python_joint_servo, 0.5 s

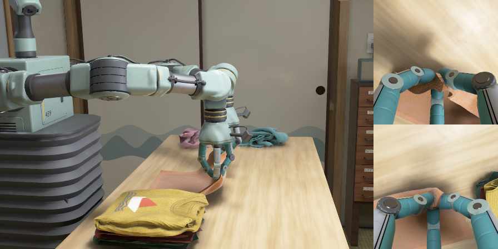R joints 98 15 -109 60 -104 95 -28, 627 -119 911, 0 0 -100, -75 -67 0, 4, tips 0 -11 144, 6 6 142, -11 3 144. L joints 89 16 -88 61 -128 111 -9, 625 110 911, 0 0 -100, 95 -31 0, 5, tips 0 12 144, 8 -5 143, -9 -3 143. Torso joints 323. Base. Camera 779 -1281 1290, -19 96 -20, 98 19 -3
right.servo_j([1.719, 0.263, -1.896, 1.054, -1.809, 1.663, -0.487])
right.gripper.move(0.004)
right.move_thumb(0.000, -0.011, 0.144)
right.move_index(0.006, 0.006, 0.142)
right.move_middle(-0.011, 0.003, 0.144)
left.servo_j([1.560, 0.272, -1.532, 1.057, -2.231, 1.939, -0.156])
left.gripper.move(0.005)
left.move_thumb(0.000, 0.012, 0.144)
left.move_index(0.008, -0.005, 0.143)
left.move_middle(-0.009, -0.003, 0.143)
torso.move(0.323)
base.move(0.000, 0.000, 0.000)

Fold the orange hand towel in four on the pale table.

right.servo_j([1.780, 0.345, -1.882, 1.276, -1.822, 1.675, -0.358])
right.gripper.move(0.008)
right.move_thumb(0.000, 0.006, 0.133)
right.move_index(-0.013, -0.008, 0.127)
right.move_middle(0.012, -0.007, 0.127)
left.servo_j([1.590, 0.361, -1.518, 1.303, -2.231, 1.993, -0.026])
left.gripper.move(0.007)
left.move_thumb(0.000, -0.005, 0.134)
left.move_index(-0.012, 0.007, 0.127)
left.move_middle(0.012, 0.007, 0.127)
